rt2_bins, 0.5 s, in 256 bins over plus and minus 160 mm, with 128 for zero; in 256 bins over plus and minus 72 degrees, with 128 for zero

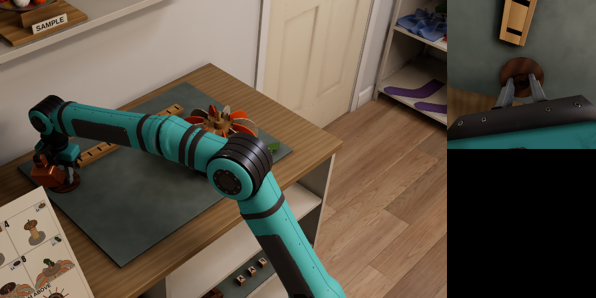R 842 376 25, 0 0 -100, -79 -61 0, 31. Base. Camera -365 741 1176, 60 -46 -65, -59 -81 3

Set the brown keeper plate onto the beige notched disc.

0 112 90 170 128 128 110 254 128 128 128
